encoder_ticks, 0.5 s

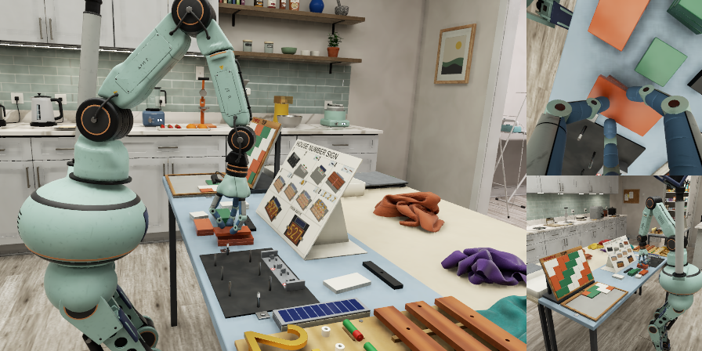R joints 28 30 128 1 25 -20, 281 -179 850, -15 2 -99, 98 -15 -15, 34, tips 0 -15 142, 28 10 146, -28 9 146. Torso joints 290. Base. Camera -75 -1190 1232, 41 89 -21, 91 -41 3
2370,2384,3501,2056,2327,1817,34,0,-15,142,28,10,146,-28,9,146,290,0,0,2048

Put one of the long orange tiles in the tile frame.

2136,2288,3578,1993,2339,1876,19,0,-15,143,11,7,141,-10,6,140,290,0,0,2048
